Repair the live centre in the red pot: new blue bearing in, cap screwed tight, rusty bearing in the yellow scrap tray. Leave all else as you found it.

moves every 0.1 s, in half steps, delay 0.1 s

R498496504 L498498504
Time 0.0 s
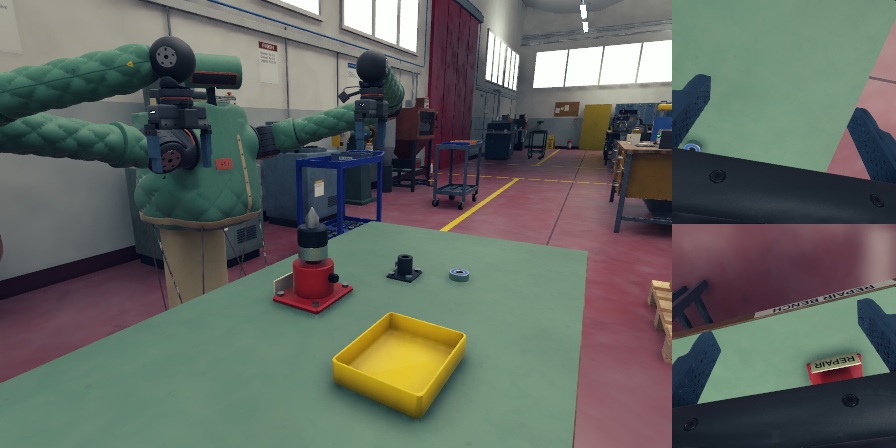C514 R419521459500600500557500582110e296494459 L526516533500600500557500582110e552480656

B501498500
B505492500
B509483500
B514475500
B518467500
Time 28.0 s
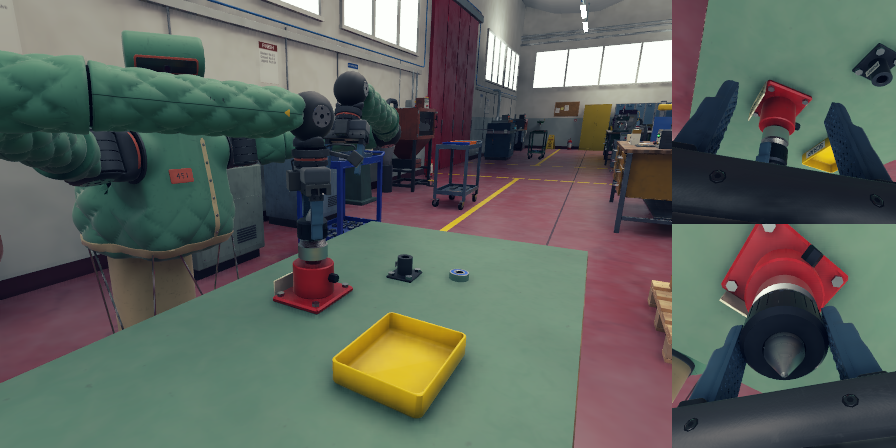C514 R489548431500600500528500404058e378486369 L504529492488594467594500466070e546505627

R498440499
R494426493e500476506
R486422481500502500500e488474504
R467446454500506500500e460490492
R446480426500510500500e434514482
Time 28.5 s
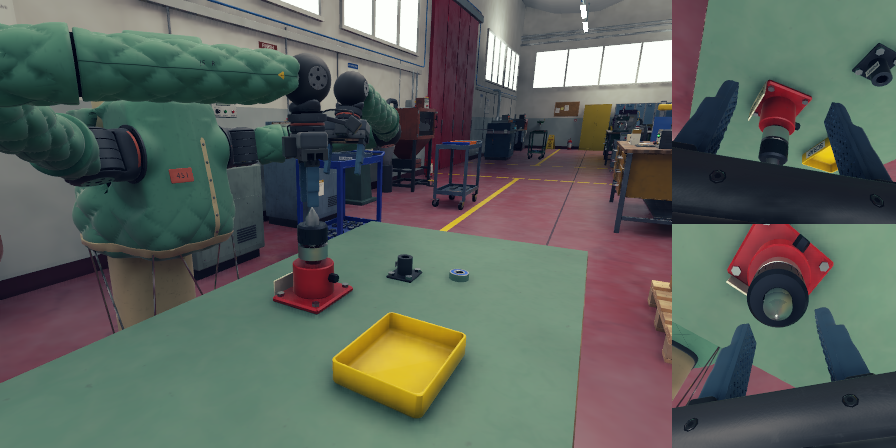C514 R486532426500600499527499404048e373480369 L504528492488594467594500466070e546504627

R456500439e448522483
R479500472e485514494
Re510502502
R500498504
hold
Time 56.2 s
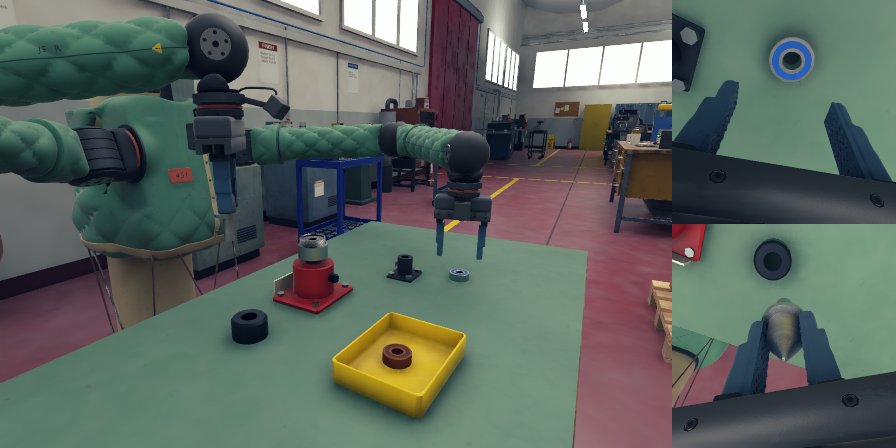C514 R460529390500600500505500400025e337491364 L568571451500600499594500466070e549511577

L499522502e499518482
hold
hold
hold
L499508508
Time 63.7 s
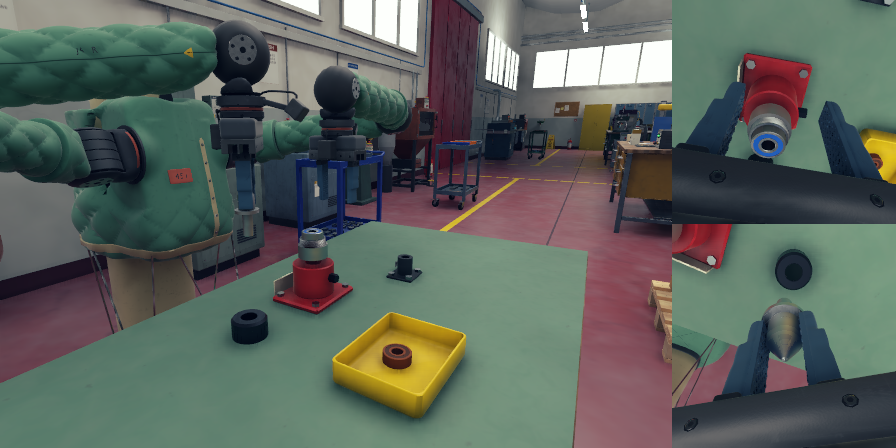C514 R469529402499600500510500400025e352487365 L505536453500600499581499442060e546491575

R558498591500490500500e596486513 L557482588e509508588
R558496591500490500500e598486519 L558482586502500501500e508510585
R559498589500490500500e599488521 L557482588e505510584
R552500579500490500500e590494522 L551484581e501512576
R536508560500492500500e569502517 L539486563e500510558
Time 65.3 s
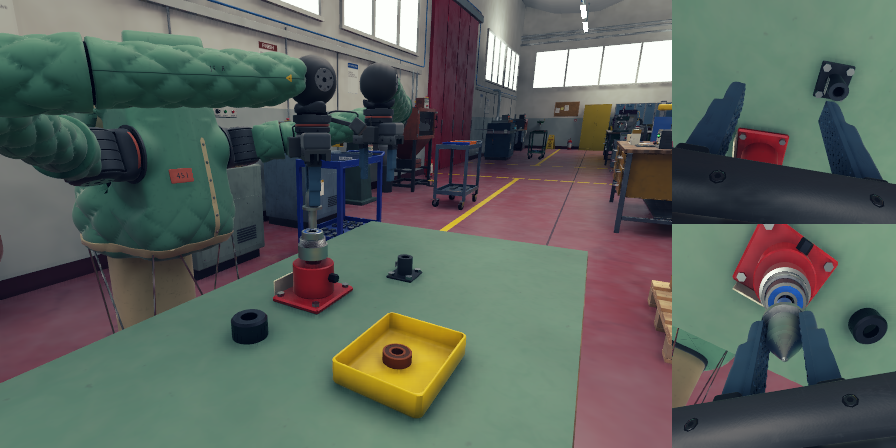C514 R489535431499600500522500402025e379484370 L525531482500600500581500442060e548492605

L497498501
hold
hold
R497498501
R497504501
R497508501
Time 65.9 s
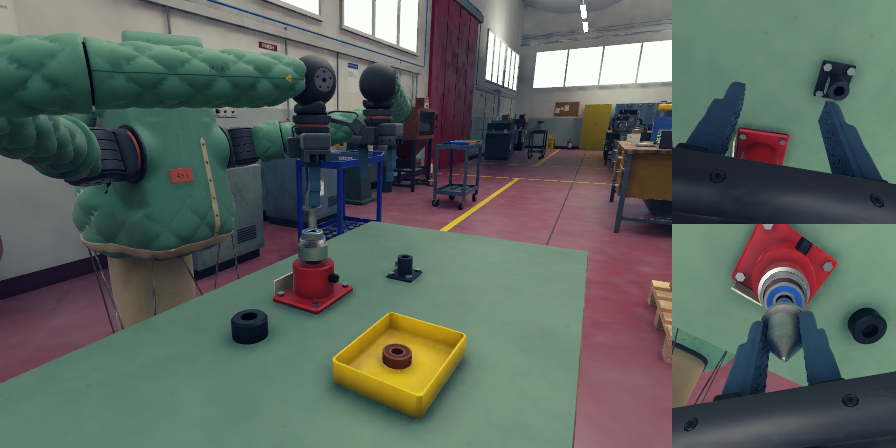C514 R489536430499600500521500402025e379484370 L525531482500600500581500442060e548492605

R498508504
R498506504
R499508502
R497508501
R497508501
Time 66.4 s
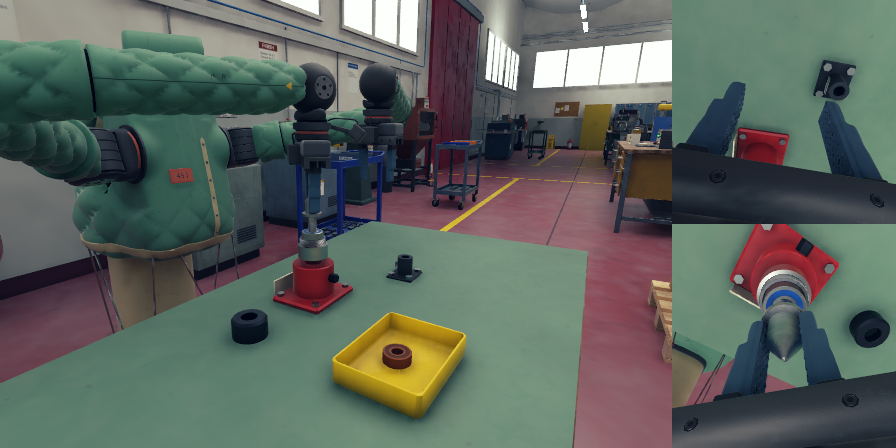C514 R489539431499600499522500402025e379486370 L525531482500600500581500442060e548492605

R497506501
R499508502
R499508502
R499508502e510506502
R497506501e510506502
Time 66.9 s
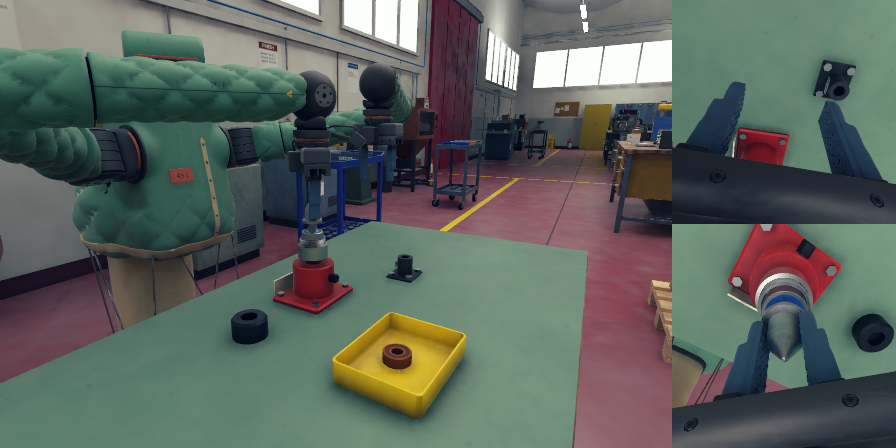C514 R489542431499600499521500402025e380487369 L525531482500600500581500442060e548492605

R497506501e510506502
R499508502
R499508502500502500500
R497508501500506500500
R497508501500512500500
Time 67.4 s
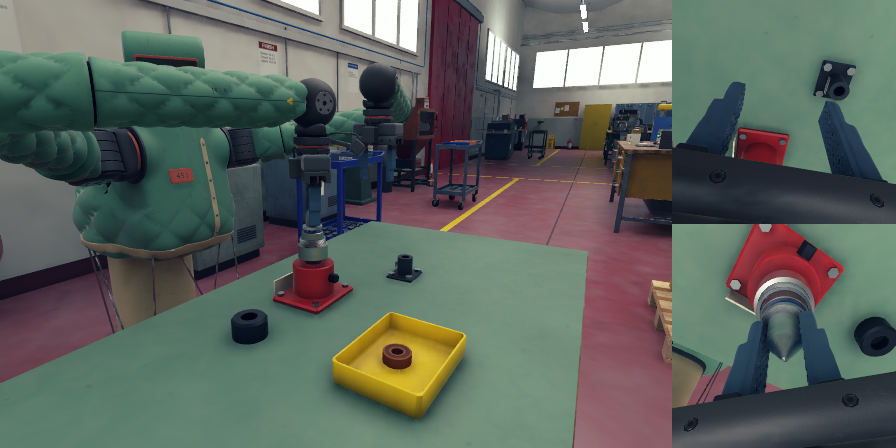C514 R489545431499600500520500402025e380488369 L525531482500600500581500442060e548492605

R497508501500520500500
R499508502500528500500
R498508504500528500500
R498510504500520500500
R499496502500500500500
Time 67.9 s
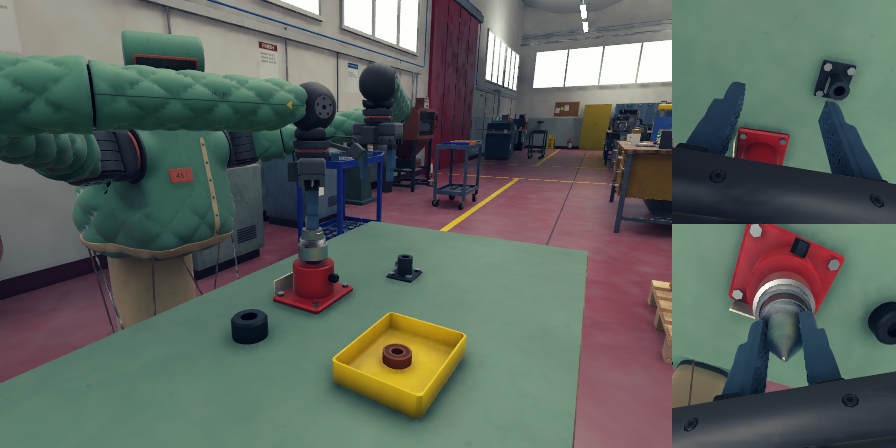C514 R489546430499600500500500400025e380488369 L525531482500600500581500442060e548492605

hold
hold
hold
hold
hold
R499498502500500500525
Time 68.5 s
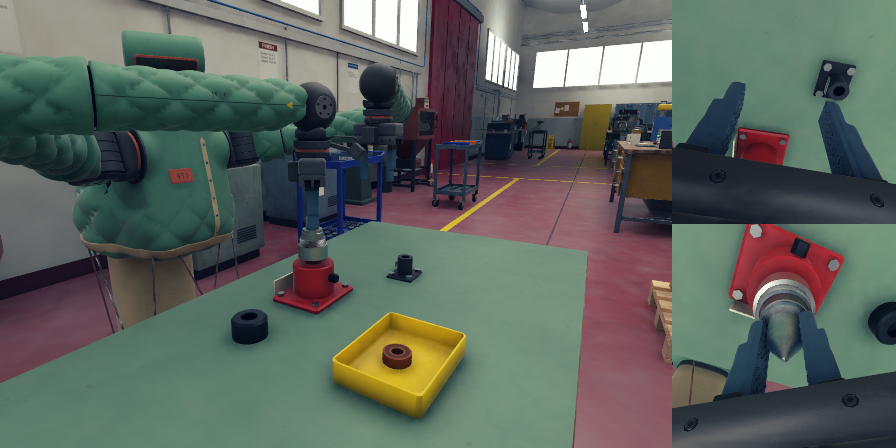C514 R489546430499600500503500400025e380488369 L525531482500600500581500442060e548492605

R498498504
hold
hold
hold
R497486501
R498472499
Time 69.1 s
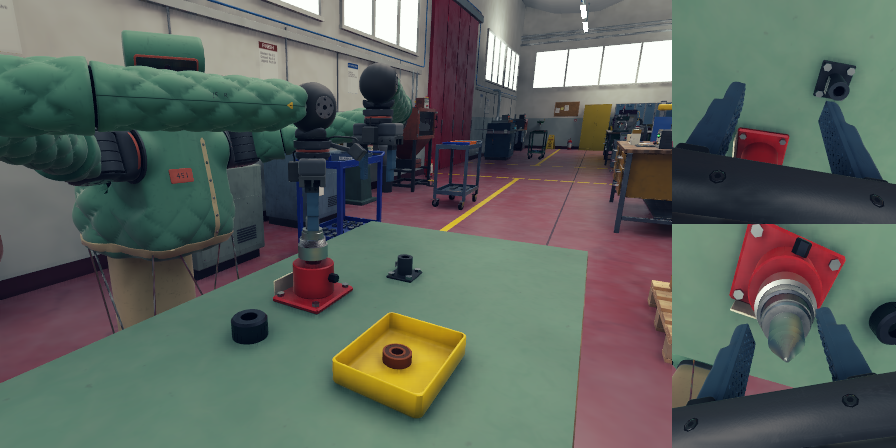C514 R489546431499600500503500400050e380488369 L525531482500600500581500442060e548492605

R494448493
R488426487501500498528e485478500
R473436461e462484493
R454472434e438506483
R441500411e422522479
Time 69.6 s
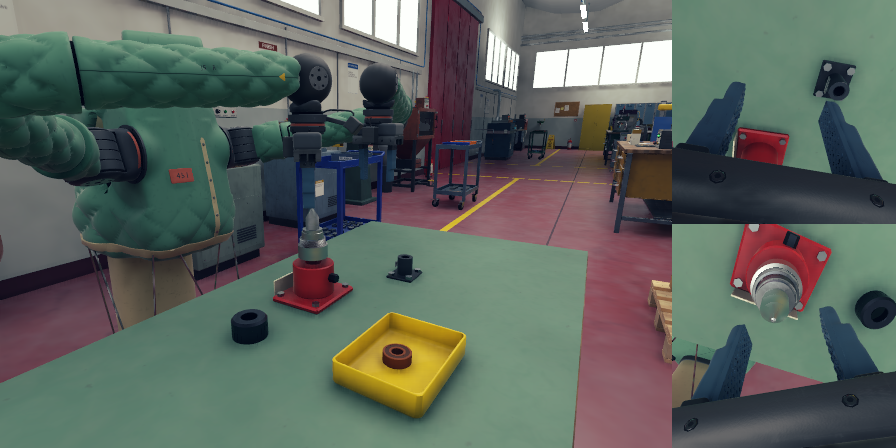C514 R486533425500600500503500400077e370485368 L525531482500600500581500442060e548492605

R438508408e418528479
R440514413498498499500e425534482
R442522416e426534485
R449540425e435534489
R456560434
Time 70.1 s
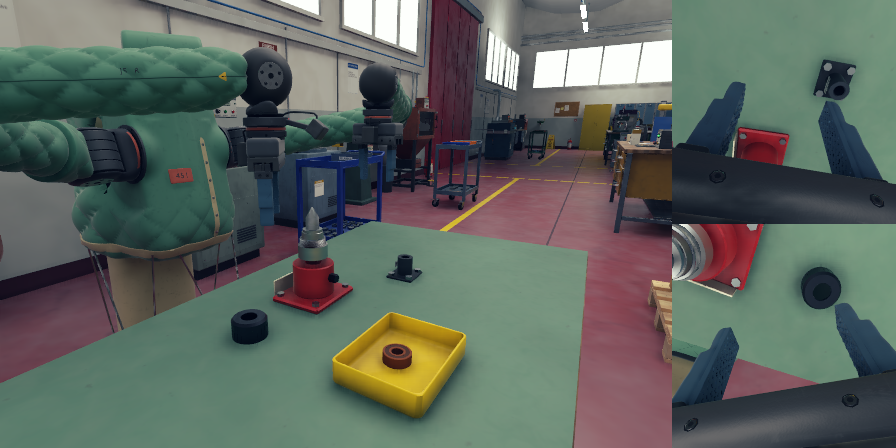C514 R470538402500600500504500400078e348492364 L525531482500600500581500442060e548492605

R469582455
R484594476500498500500
R493600491e502540494
R498596499e512532496
R498576504
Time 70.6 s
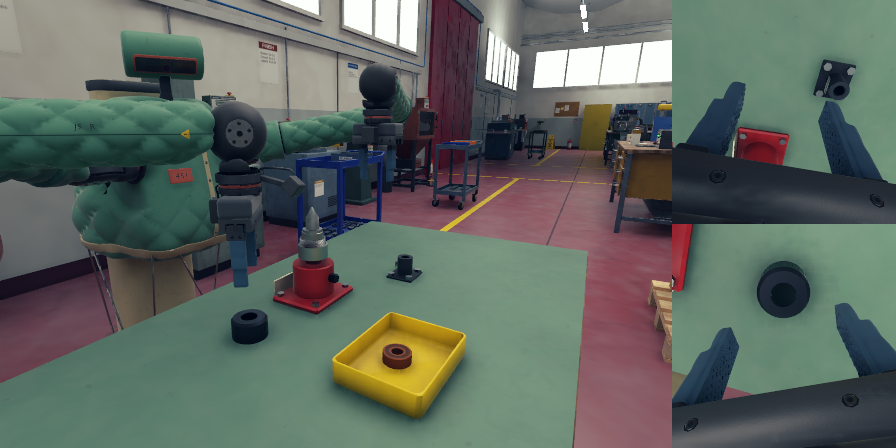C514 R464561393500600500505500400078e342502362 L525531482500600500581500442060e548492605

R498554504
R499524502
hold
hold
hold
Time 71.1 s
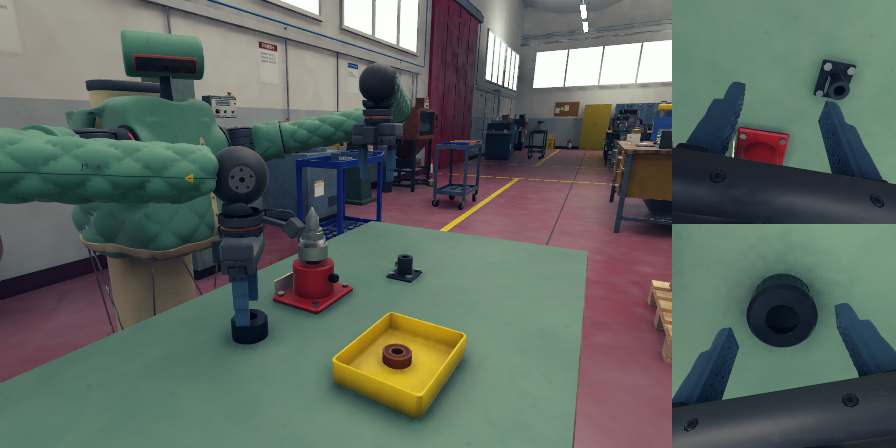C514 R464572393500600500505500400078e342505362 L525531482500600500581500442060e548492605

hold
hold
R501496503
R503496503
hold
hold
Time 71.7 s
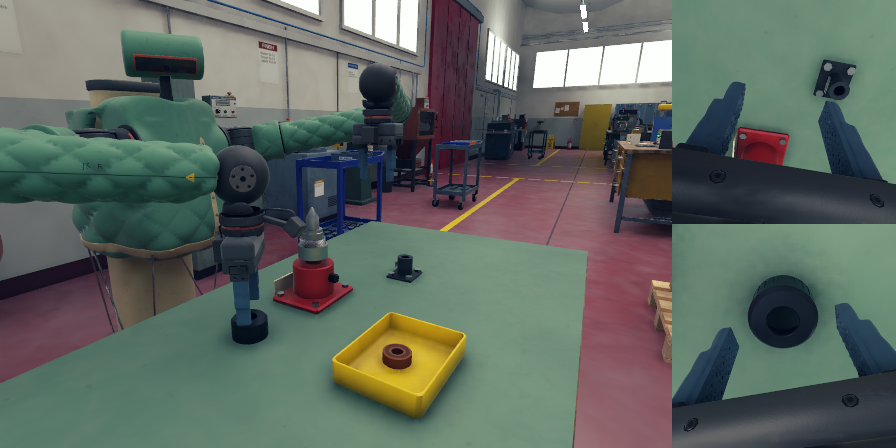C514 R465571394500600500505500400078e342505362 L525531482500600500581500442060e548492605

R498496504
hold
R499500502
R499510502
R498524504
R498534504
R498536504
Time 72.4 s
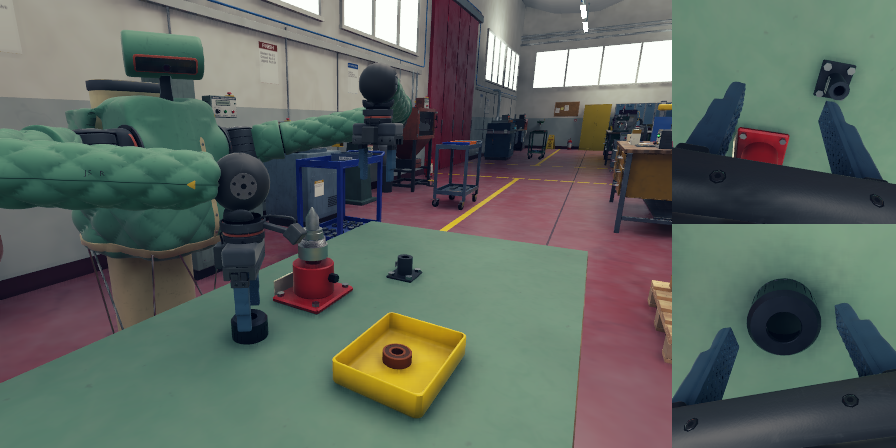C514 R465576394500600500505500400078e343507362 L525531482500600500581500442060e548492605

R499530502
R499518502e515508500
R499508502e511498500
Re511498500
hold
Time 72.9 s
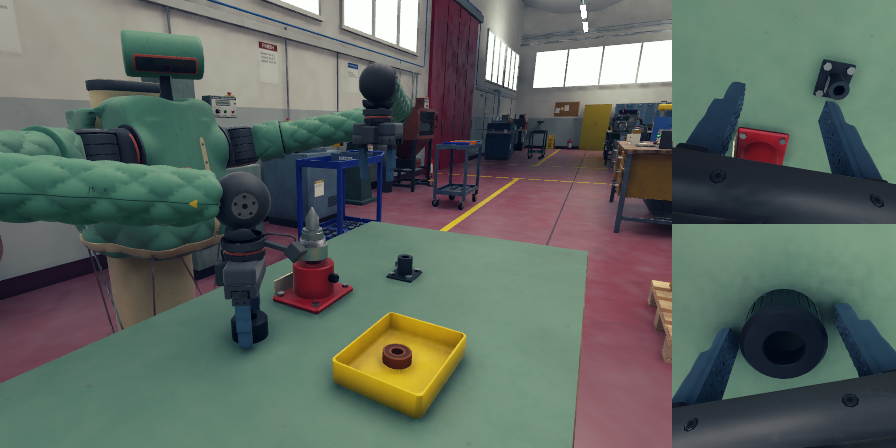C514 R464582394500600500505500400078e343508362 L525531482500600500581500442060e548493605

R499494502500500500471
hold
hold
hold
hold
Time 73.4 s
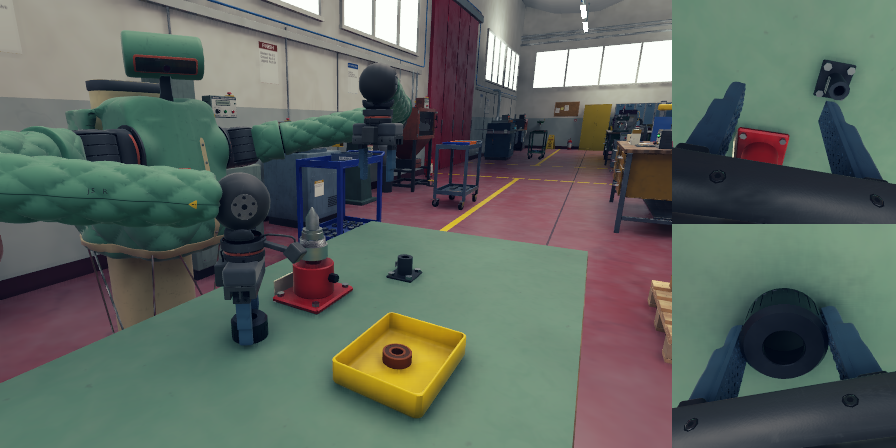C514 R464581394500600500505500400058e343508362 L525531482500600500581500442060e548492605

hold
R501478503
R501458503
R499424502
R498402504
R498384504e509464504
R498382504e513458505
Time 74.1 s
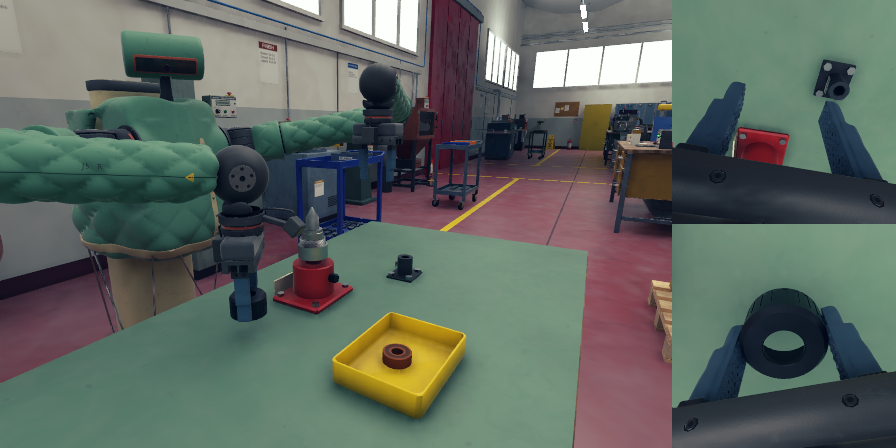C514 R464565394500600500505500400058e342502362 L525531482500600500581500442060e548492605

R503382508500498500500e519460506
R508386516500496500500e526460506
R522394535500492500500e545458507
R535410557500488500500e565460509
R548434578499482502500e584466511
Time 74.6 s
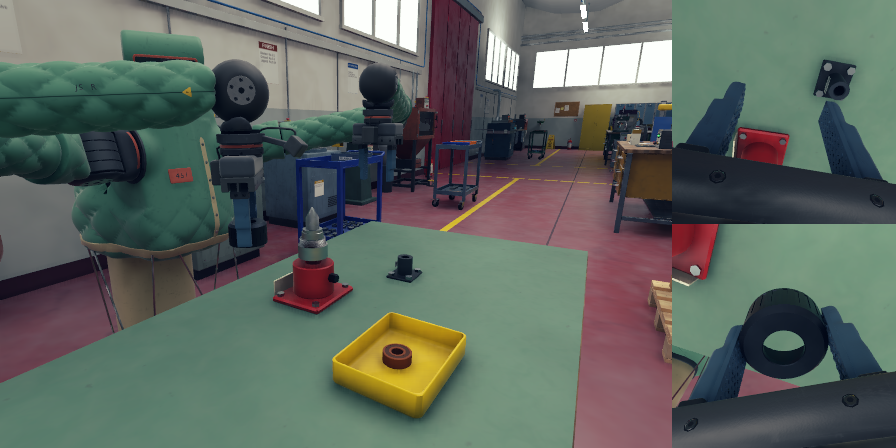C514 R467538398501600500509500400058e348491364 L525531482500600500581500442060e548492605

R556454590500478500500e598472514
R560474596500478500500e601476517
R559486598500478500500e602482520
R558498597500478500500e603488523
R554514589500478500500e599498523
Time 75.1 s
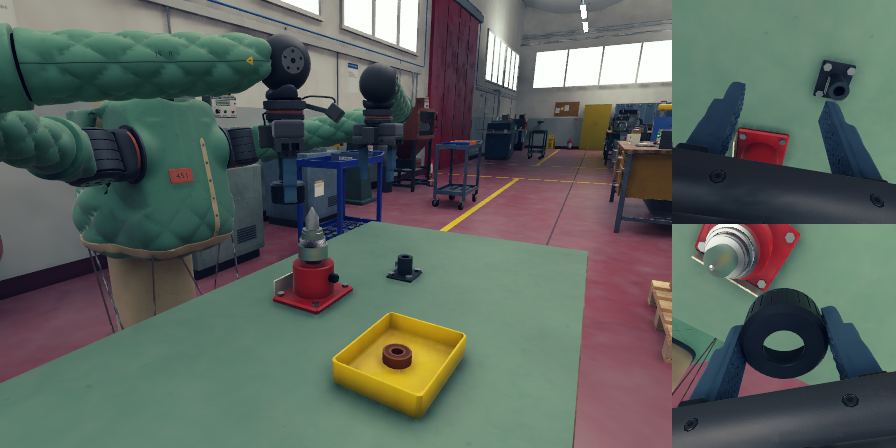C514 R483530421500600500528500404058e371484368 L525531482500600500581500442060e548492605

R534540555501486498500e563520510
R512562522e530536499
R498564504e511538494
R496552500e509532495
R497540501e512524498
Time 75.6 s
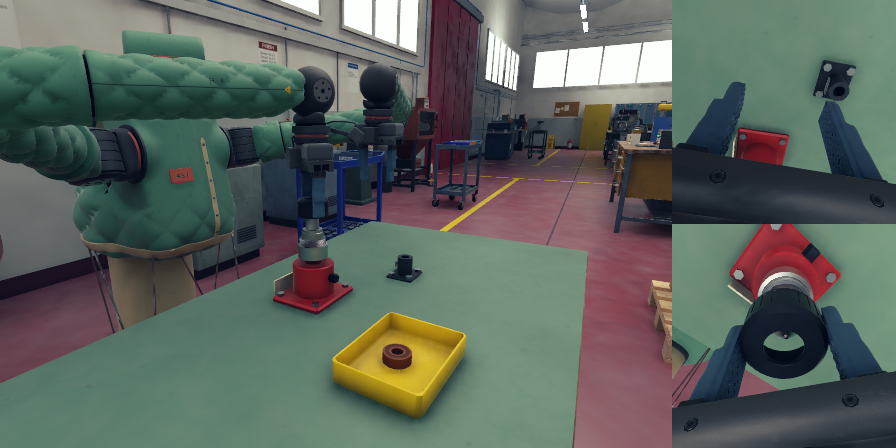C514 R489542431500600500535500406058e379489369 L525531482500600500581500442060e548492605

R497536501
R499526502
R499518502
R499516502
R499512502
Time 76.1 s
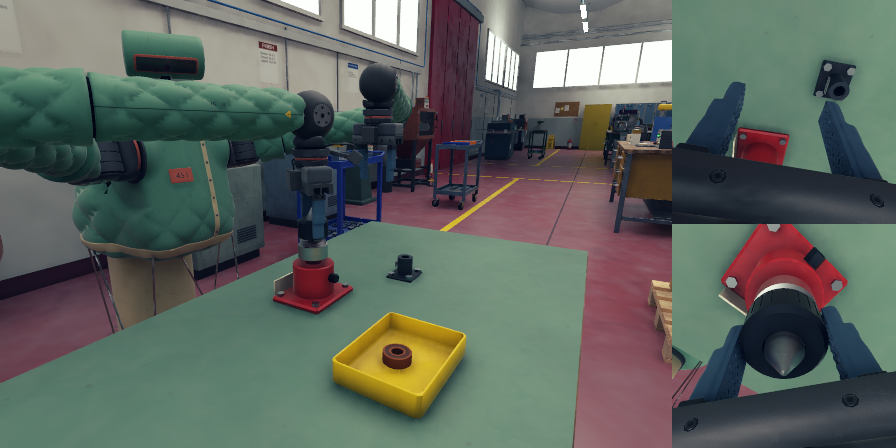C514 R489551431500600500535500406058e379492368 L525531482500600500581500442060e548492605

R499506502
hold
hold
R499500502500516500500
R499500502500536500500
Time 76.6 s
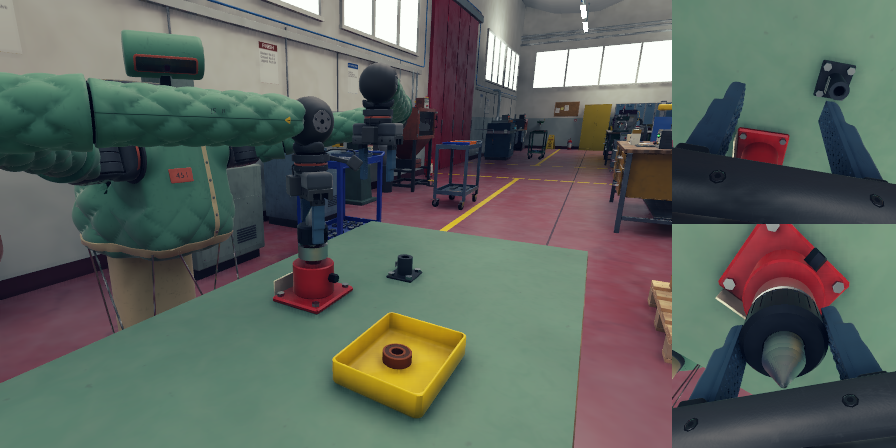C514 R489552430500600500532500405058e379493368 L525531482500600500581500442060e548492605

R499500502500568500500e509496504
R499500502500596500500
R499500502500612500500e509486506
R499500502500614500500
R499500502500616500500e510486506
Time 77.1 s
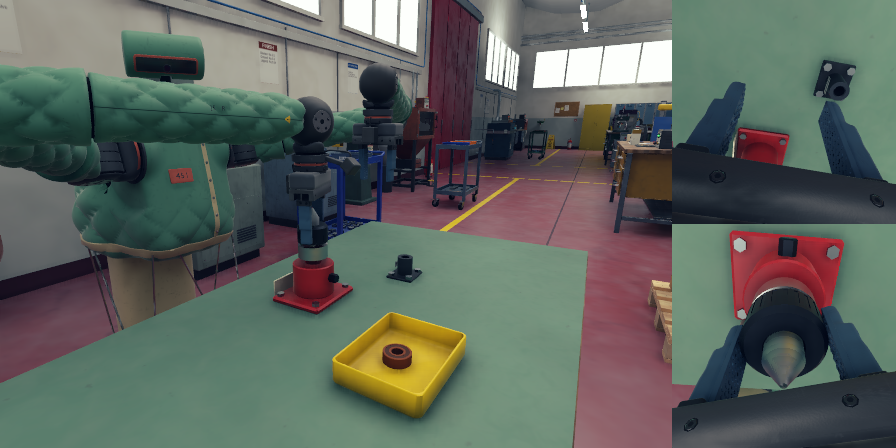C514 R489552431500600500453500412058e379490369 L525531482500600500581500442060e548492605

R499500502500614500500
R499500502500614500500e509492504
R499500502500616500500e512488507
R499500502500614500500
R499500502500612500500e510490506
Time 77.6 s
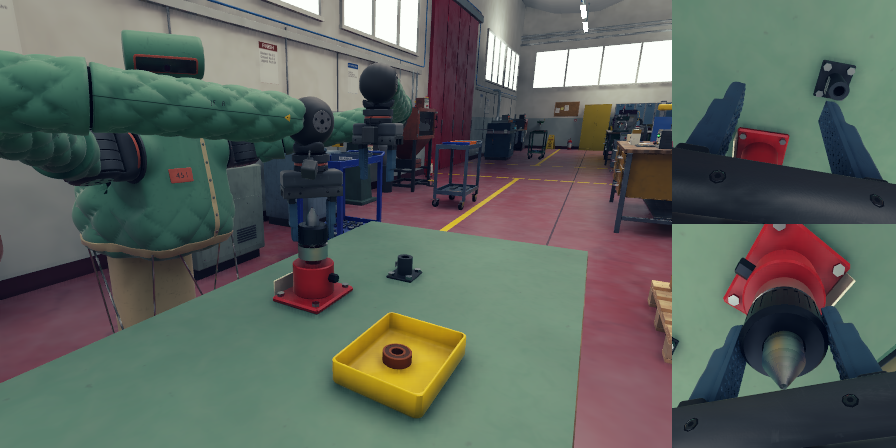C514 R489552431500600500400500494058e379485370 L525531482500600500581500442060e548492605

R499500502500614500500
R499500502500614500500e510486506
R499500502500616500500
R499500502500614500500e510486506
R499500502500616500500
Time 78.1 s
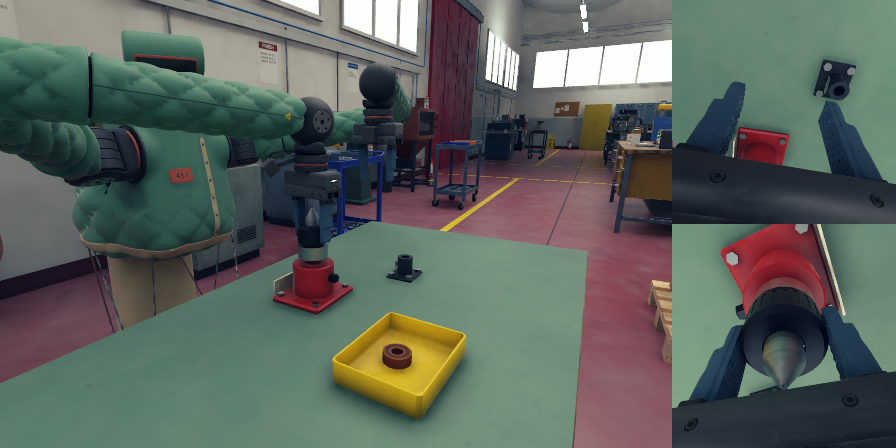C514 R489552431500600500443500582058e379480371 L525531482500600500581500442060e548492605

R499500502500614500500e510482508
R499500502500614500500
R499500502500614500500e510482508
R499500502500616500500
R499500502500616500500e511482509
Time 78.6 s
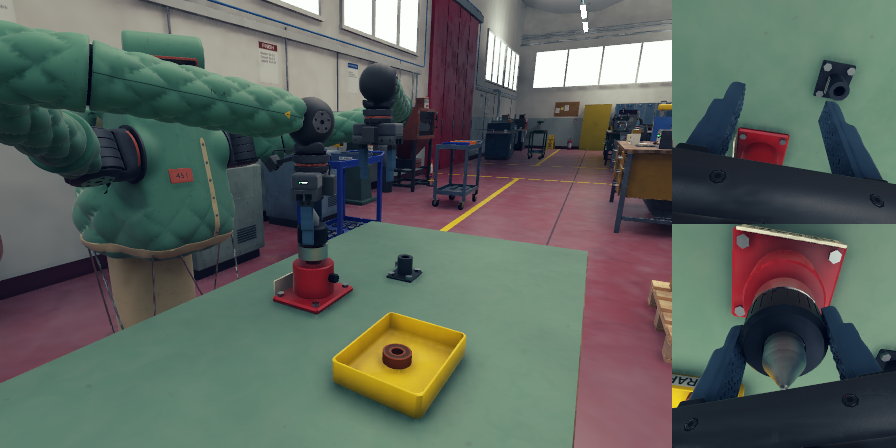C514 R489552430500600500539500592058e379475373 L525531482500600500581500442060e548492605

R498500504500616500500
R498500504500614500500e511480511
R499500502500612500500
R499500502500616500500e512476513
R499500502500614500500
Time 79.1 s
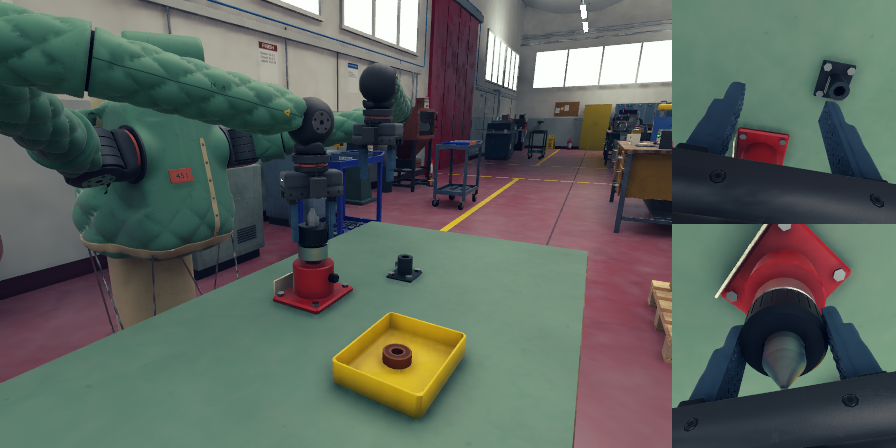C514 R489552430500600500599500514058e379468375 L525531482500600500581500442060e548492605

R499500502500614500500e514476514
R499500502500614500500
R498500504500608500500e515476515
R499500502500568500500
R499500502500528500500
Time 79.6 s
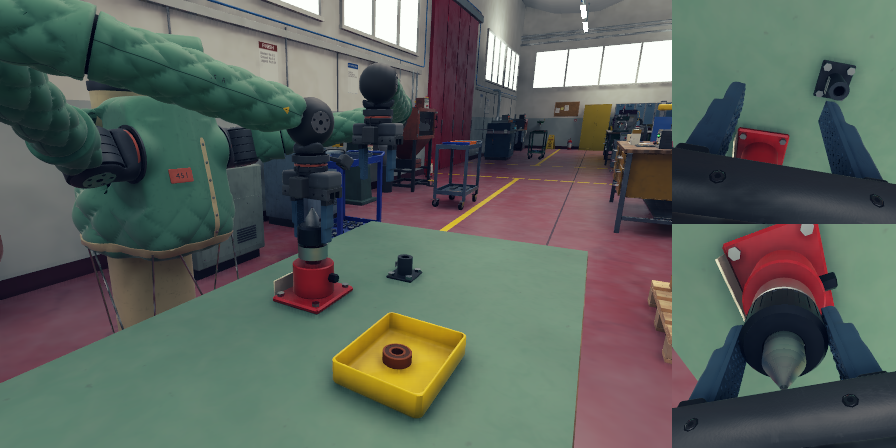C514 R489552430500600500572500431058e379461378 L525531482500600500581500442060e548492605

hold
hold
R499496502500500500500
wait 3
R499498502500492500511
R499500502500480500500
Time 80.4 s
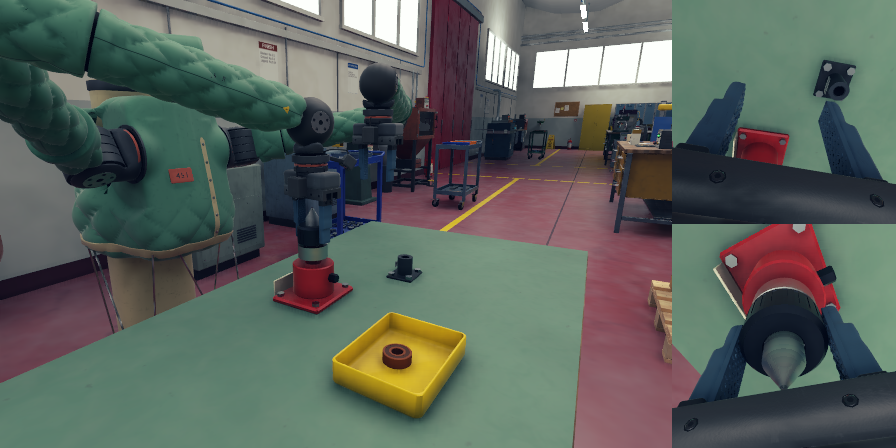C514 R489552430500600500571500429058e379461378 L525531482500600500581500442060e548492605

R499500502500444500500
R499500502500406500500e511532489
R497496501498388499500
R497496501498382499500e513534490
R497496501500384500500
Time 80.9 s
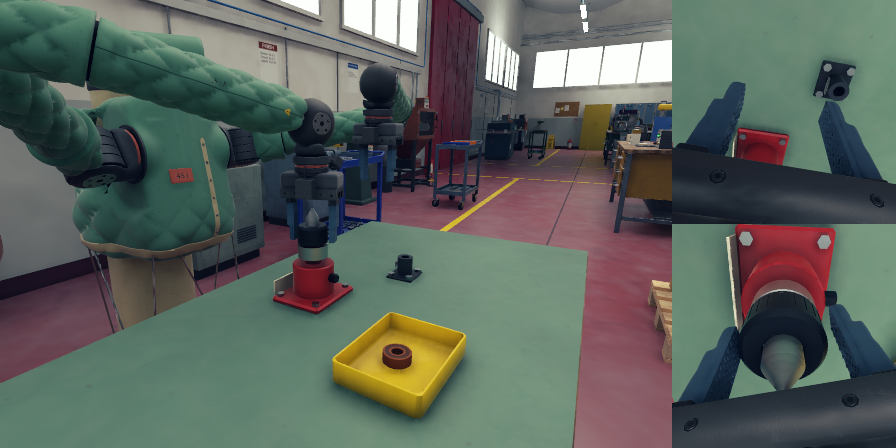C514 R489553431500600500599500490069e379467376 L525531482500600500581500442060e548492605

R499498502500384500500e511536489
R499498502500384500500
R499496502500384500500e510532491
R498498499500386500500
R497498501500386500500e511528494
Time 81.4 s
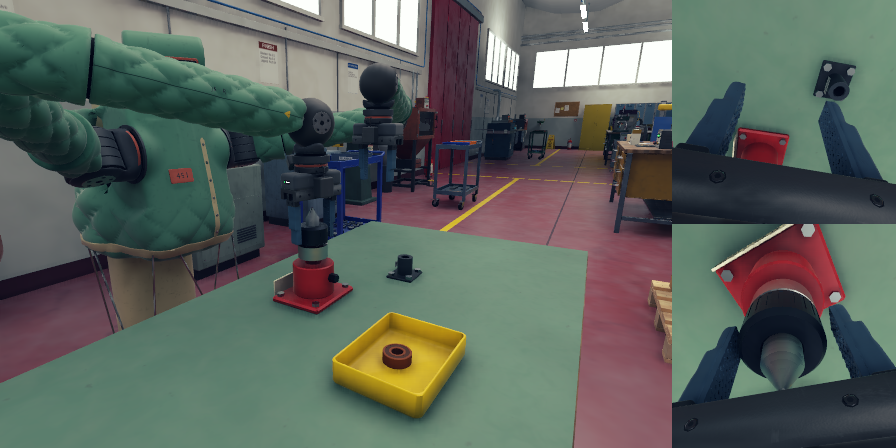C514 R489553431500600500558500581069e379474373 L525531482500600500581500442060e548492605

R497498501500386500500
R499496502500382500500e511528494
R499498502498384499500
R497496501498384499500e512526496
R497498501500386500500
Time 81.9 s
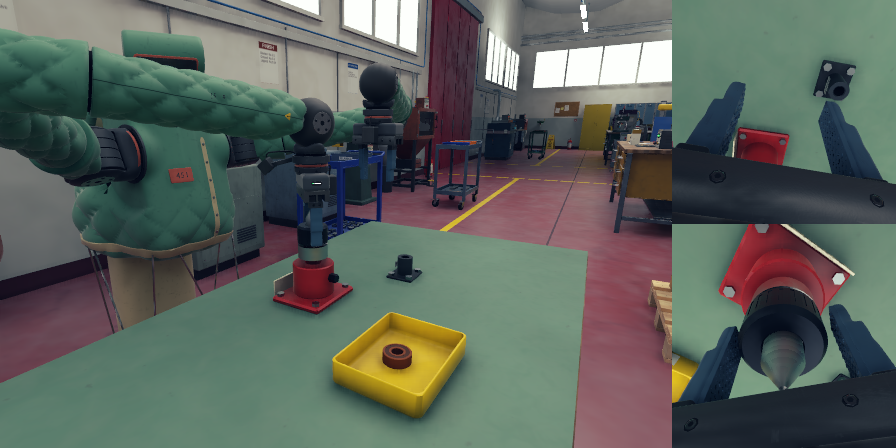C514 R489553431500600500460500591069e379480371 L525531482500600500581500442060e548492605

R497498501500384500500e512522498
R497498501500382500500
R499496502498382499500e512520498
R499498502500384500500
R499496502500384500500e513522499
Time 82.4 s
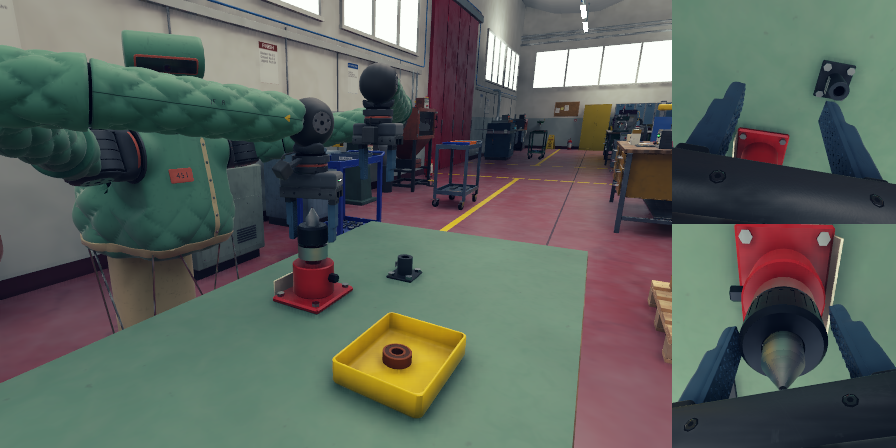C514 R489553431500600500401500511069e379485370 L525531482500600500581500442060e548492605

R498496499500384500500
R499496502498392499479e510522497
R499498502500436500500
R499498502500490500500
R497498501500550500500e509496504
